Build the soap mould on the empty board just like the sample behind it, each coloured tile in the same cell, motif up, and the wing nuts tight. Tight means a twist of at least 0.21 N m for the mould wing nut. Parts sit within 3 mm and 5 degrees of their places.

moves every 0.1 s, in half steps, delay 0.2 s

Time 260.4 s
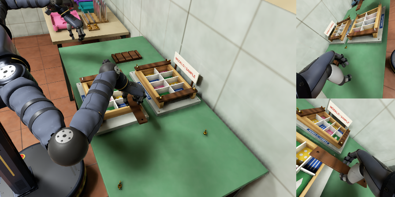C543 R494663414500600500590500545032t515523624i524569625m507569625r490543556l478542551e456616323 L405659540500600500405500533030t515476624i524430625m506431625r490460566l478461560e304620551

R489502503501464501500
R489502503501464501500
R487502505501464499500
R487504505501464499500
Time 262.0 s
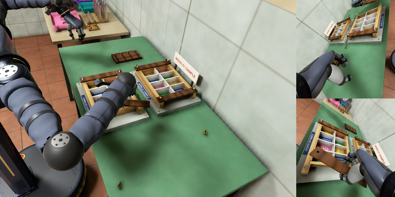C543 R483666418500600500498500600032t515523624i524569625m507569625r490543556l478542551e454618322 L405659540500600501405500533030t515476624i524430625m506431625r490460566l478461560e304620551

R487510505500466500500e516490518
R490514504500470500500e515496519
R492518503500476500500e512498517
R496518502500484500500
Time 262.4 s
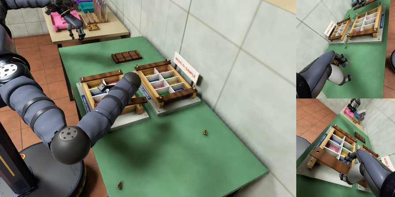C543 R481668419500600500470500596032t515523624i524569625m507569625r490543556l478542551e458616325 L405659540500600500405500533030t515476624i524430625m506431625r490460566l478461560e304620551

R497518500500492500500
R499512499
R500504500
R500500500
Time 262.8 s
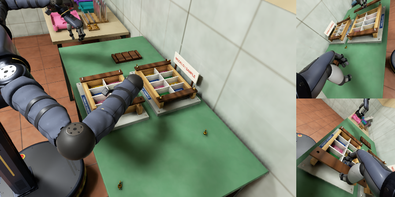C543 R480673419500600500458500591032t515523624i524569625m507569625r490543556l478542551e460616328 L405659540500600500405500533030t515476624i524430625m506431625r490460566l478461560e304621551

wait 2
R499506501499498501500
R500514503500498503500
R500514503
R499512501
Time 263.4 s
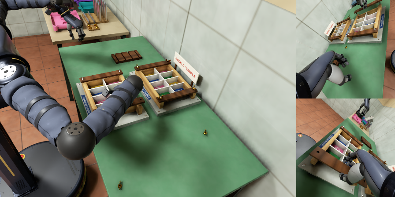C543 R479674419500600500457500591032t515523624i524569625m507569625r490543556l478542551e460616328 L405659540500600501405500533030t515476624i524430625m506431625r490460566l478461560e304621551

R499510499
R499510499
R500506500
hold
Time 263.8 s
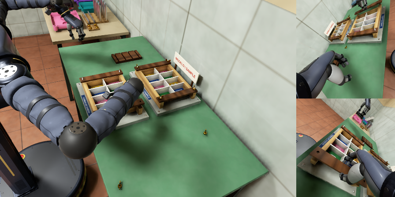C543 R479676420499600500457499590032t515523624i524569625m507569625r490543556l478542551e461617329 L405659540500600500405500533030t515476624i524430625m506431625r490460566l478461560e304621551

hold
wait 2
R500506500
R500512500501498501500
R500512500
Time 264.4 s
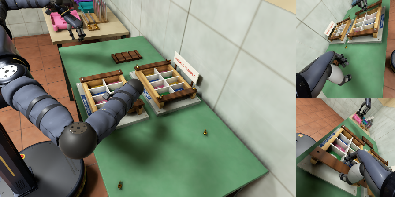C543 R480677420499600500457499590032t515523624i524569625m507569625r490543556l478542551e461617329 L405659540500600501405500533030t515476624i524430625m506431625r490460566l478461560e304621551

R500508503
R500504500
R498502496
R500504497
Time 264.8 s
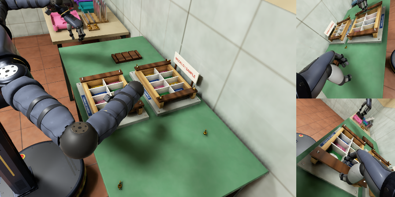C543 R479680420498600501456498590032t515523624i524569625m507569625r490543556l478542551e461617329 L405659540500600501405500533030t515476624i524430625m506431625r490460566l478461560e304621551

R501506501
R500508503
R500508500t500509498i499496499m499496499
Rt500503500i500499500m500498500
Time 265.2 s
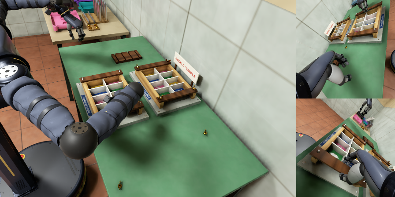C543 R480681420498600501456498590032t515523624i524569625m507569625r490543556l478542551e461617329 L405659540500600501405500533030t515476624i524430625m506431625r490460566l478461560e304621551

Rt500499500i500501500m500501500
R500502500t500498500i500502500m500502500
Rt500497500i500503500m500503500
Rt500496500i500504500m500505500
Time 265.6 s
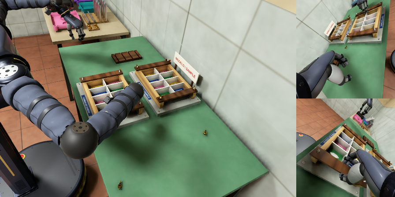C543 R480682420498600501456499590034t515521624i524571625m506570625r490543556l478542551e462618329 L405659540500600501405500533030t515476624i524430625m506431625r490460566l478461560e304621551

Rt500495500i500505500m500508500r500498504l501498502
Rt500497500i500504500m500509500l501497503
Ri500503500m500505500r500498507l500499504
Rm500500501r500500504l500499503
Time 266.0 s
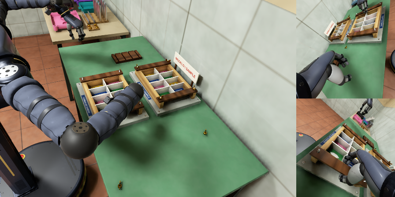C543 R480682420498600501456498590045t515517624i524576625m506577625r490542558l479540552e462618329 L405659540500600501405500533030t515476624i524430625m506431625r490460566l478461560e304621551

Rr500500502
Rr500500502l500500502
Rm500499500l501500502
Rr500500502
Rr500500502l501500502
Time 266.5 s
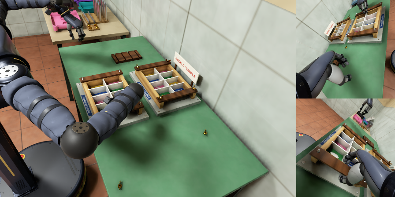C543 R480682420498600501456499590047t515516624i524578625m506578626r490541563l478539557e462618329 L405659540500600501405500533030t515476624i524430625m506431625r490460566l478461560e304621551

hold
Rr500499501 Lt500504501i499495502m499504498
Rl500500501 Lt500515502i497483502m499517486
Lt500527500i496472500m499523470
Lt500530498i494472497m500519460
Lt500522497i494482496m501508467
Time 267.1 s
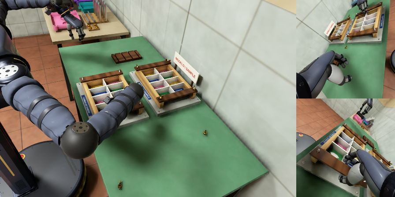C543 R480682420498600501456499590047t515516624i524578625m506578626r490540566l479539559e462618329 L405659540500600501405500533036t515481626i523423627m506438621r490460566l478461560e304621551

Lm501503484
Lm501501494
Lm500500496
R500496500 L504502498t500496501i499504500m500499497
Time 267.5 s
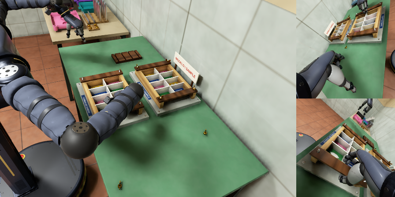C543 R480682420498600501456499590047t515516624i524578625m506578626r490540566l479539560e462618329 L405659540500600501405500533070t515512623i516397625m506457578r490460566l478461560e304621551

R501478499500502500500 L522510494t500488501i499512500
R506458494 L545522488500498500500t500485500e541502514
R523452478500508500500 L569534480500496500500t500487496i500506497
R546452461499516499500t500504500i500496500m500495499 L587540475500496500500t500489491i500509487
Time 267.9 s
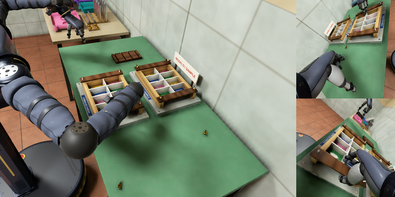C543 R480680420498600501457498590047t515516624i524578625m506578626r490540566l479539560e461617329 L407660539500600501405500533062t515507624i515404627m506457574r490460566l478461560e306621552

R558460448499522499500t500505500 L594544474500496500500t501488484i501512483
R564468445500524500500i500495500m500495500 L594544474500496500500t501489487i501510486
R565472443500522500500t500504500i500496500m500496500 L593546472501496499500t501489492i502509494
R565472443499522499500t500504500i500496500m500496500 L594546474501494499500t501490497i502510499
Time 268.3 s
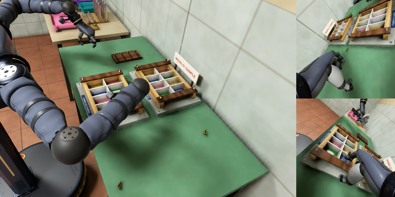C543 R488670412499600501467499594041t515519624i524575625m506574625r490540566l479539560e457617324 L424668535500600500405500530035t516489615i515420614m506456574r490460566l478461560e324624556

R565472443499524499500t500501500i500500501m500500501 L594546474t501495499i501505500
R564474445499524499500t501508498i499496499m500496499r500500499l500500499 L594544474499496499500t500499499i500504499e591520482
R554478452499520499500t500502500i500499500m500499500r500501500l501500500 L594544474500494497500i500502500
R543482461499516499500t500508499i500495499m500495499r500500499l500500499 L593544475t499500500i500502500
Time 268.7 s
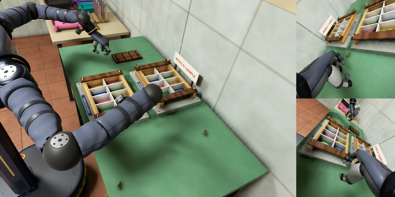C543 R503664399499600501485499599033t515523624i524571625m506570625r490540566l479539560e453618321 L445679528499600500404499527018t517477607i517431608m506456574r490460566l478461560e345630554

R530488474497510500500t499497501i500501500m500501500r500500501l500500501 L579540478501496499500t500497500
R521490484499506499500i500501500 L563530483t500499500i500502499
Rt500496501 L545522488t501494498i501507497m500500498r500500498l500500498
R500498497500502500500 L527514492t500499500i500502500m500500499r499500500l501500500
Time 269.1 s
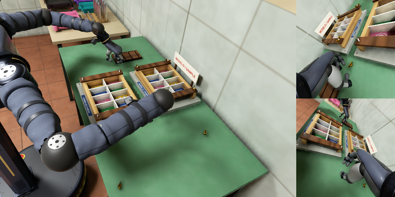C543 R513660390500600500497500600024t515528624i524567625m506567625r490540565l479539559e453617321 L465688523499600500403499524017t516476606i517433608m506456574r490460566l478461560e365634548

L513506498500498500500t501495499i501504499m500500498r500500499l501500499
Lt500501501i499496502m500500501r500500501l500500501
Li499496501r500500501
Lt500502501
